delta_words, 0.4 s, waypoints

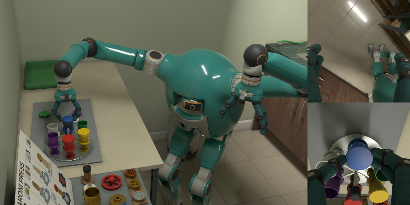R -342 813 1294, 1 100 1, 92 -1 38, 42, tips 0 -30 146, 12 29 147, -12 30 147. L 326 600 974, 0 100 0, -84 0 54, 126, tips 0 75 145, 12 -74 147, -12 -74 147. Base. Camera 1692, 2 49 87, 100 -5 0

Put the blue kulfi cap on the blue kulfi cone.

R down 3 close 2t500499500i500500500m500501500 L right 0 B500500500
